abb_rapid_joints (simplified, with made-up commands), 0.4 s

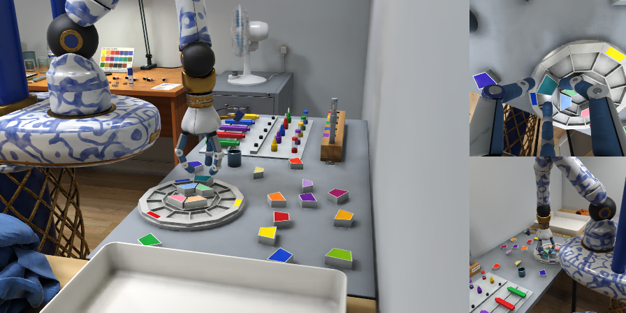R joints -28 34 -29 139 63 20 34, 359 11 844, 1 3 -100, -4 -100 -3, 45, tips 0 -31 146, 26 15 146, -26 15 146. Torso joints 575. Base. Camera 695 -977 1253, -24 91 -35, 97 25 -1
MoveAbsJ [-27.9,34.4,-29.2,139.1,62.6,19.7,34.4], v10, fine, tool0;
g_MoveTo 44.7;
Set_thumb [0.0,-31.0,146.4];
Set_index [26.3,14.6,146.1];
Set_middle [-26.1,14.8,146.0];
Set_torso [574.8];
Set_base [0.0,0.0,0.0];

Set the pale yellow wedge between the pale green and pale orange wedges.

MoveAbsJ [-46.0,41.3,-42.3,129.8,60.7,31.4,81.9], v200, fine, tool0;
g_MoveTo 47.0;
Set_thumb [0.0,-31.6,146.4];
Set_index [27.1,15.4,146.1];
Set_middle [-26.9,15.6,147.0];
